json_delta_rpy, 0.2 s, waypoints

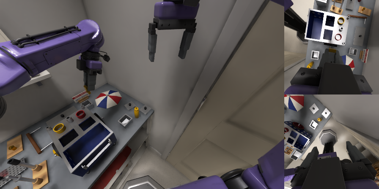R 417 -161 456, 0 0 -100, 0 -100 0, 94. L 515 147 303, -26 31 -91, 77 64 0, 21. Base. Head -12 43. Camera 131 -18 572, 72 -15 -68, -21 -98 0

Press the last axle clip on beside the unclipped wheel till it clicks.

{"right": {"position": {"x": 0.1, "y": 0.6, "z": 0.0}}, "left": {"position": {"x": -0.9, "y": 0.7, "z": -51.4}, "rotation": {"roll": 0.0, "pitch": 0.1, "yaw": 0.0}, "grip": 0.00}}
